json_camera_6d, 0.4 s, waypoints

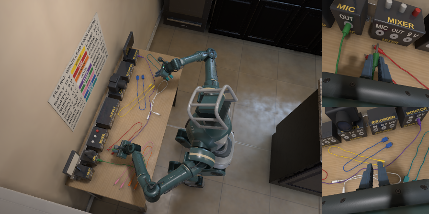R -28 -231 1742, -60 22 77, 26 -86 44, 12. L -303 285 1638, -70 15 70, 25 -86 44, 13. Base. Camera 2429, 2 -45 -89
{"right": {"position": [-0.028, -0.231, 1.742], "rotation": [-0.757, -0.464, -0.461, 0.256, -0.859, 0.444], "gripper": 0.012}, "left": {"position": [-0.303, 0.285, 1.638], "rotation": [-0.666, -0.484, -0.567, 0.254, -0.862, 0.438], "gripper": 0.013}, "base": [0.000, 0.000, 0.000]}

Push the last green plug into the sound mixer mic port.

{"right": {"position": [-0.028, -0.231, 1.742], "rotation": [-0.757, -0.464, -0.461, 0.256, -0.859, 0.444], "gripper": 0.012}, "left": {"position": [-0.311, 0.286, 1.645], "rotation": [-0.664, -0.486, -0.568, 0.256, -0.862, 0.438], "gripper": 0.000}, "base": [0.000, 0.000, 0.000]}
